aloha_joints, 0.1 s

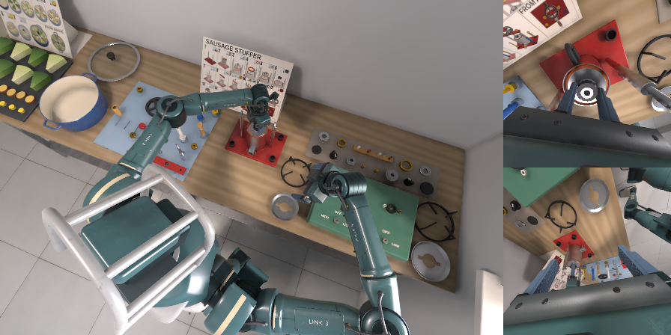R joints 126 57 -112 107 -56 72 -44, 440 -186 326, 10 41 -91, -99 2 -10, 110. L joints 92 15 -97 56 -85 85 -164, 595 112 163, 1 -1 -100, -42 -91 0, 36. Torso joints 450. Base. Camera 135 -178 1081, 30 20 -93, 60 -80 2
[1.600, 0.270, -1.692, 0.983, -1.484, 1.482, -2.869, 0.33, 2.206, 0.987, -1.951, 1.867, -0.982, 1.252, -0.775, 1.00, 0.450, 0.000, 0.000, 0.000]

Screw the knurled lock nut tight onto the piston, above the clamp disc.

[1.602, 0.276, -1.692, 0.993, -1.482, 1.488, -2.871, 0.44, 2.208, 0.989, -1.951, 1.869, -0.982, 1.254, -0.774, 1.00, 0.449, 0.000, 0.000, 0.000]
